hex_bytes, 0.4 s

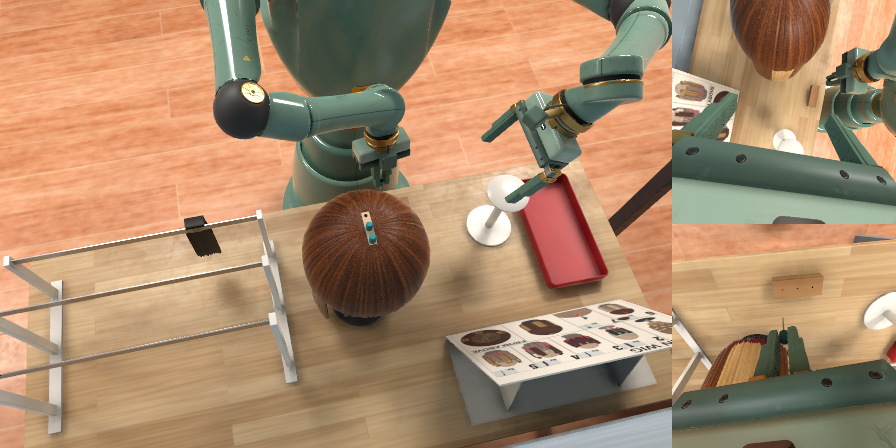R 103 1029 601, 7 98 -19, 94 0 35, 11. L 277 762 472, -48 87 -11, -20 0 98, 110. Base. Camera 1205, 0 90 43, 100 0 0

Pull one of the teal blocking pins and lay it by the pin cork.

8F8833B1A7ED7F27CBFFF800800800800800800000800800800
